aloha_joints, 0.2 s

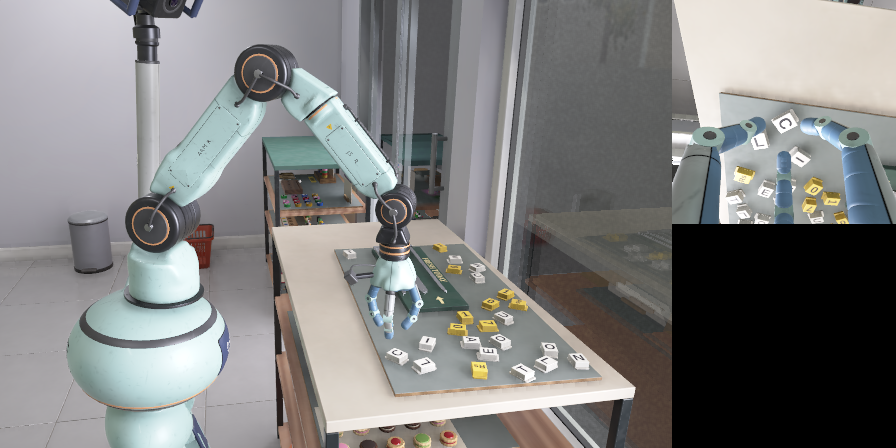R joints 22 28 108 2 40 -90, 439 -178 94, 0 0 -100, 41 91 0, 46, tips 0 -31 147, 27 16 147, -27 16 147. Torso joints 320. Base. Camera 117 -1214 658, 18 93 -31, 98 -19 1
[0.384, 0.489, 1.893, 0.043, 0.693, -1.568, 0.32, 0.000, -0.031, 0.147, 0.027, 0.016, 0.147, -0.027, 0.016, 0.147, 0.320, 0.000, 0.000, 0.000]

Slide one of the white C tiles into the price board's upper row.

[0.377, 0.513, 1.895, 0.044, 0.667, -1.563, 0.33, 0.000, -0.031, 0.147, 0.026, 0.015, 0.146, -0.026, 0.015, 0.146, 0.320, 0.000, 0.000, 0.000]
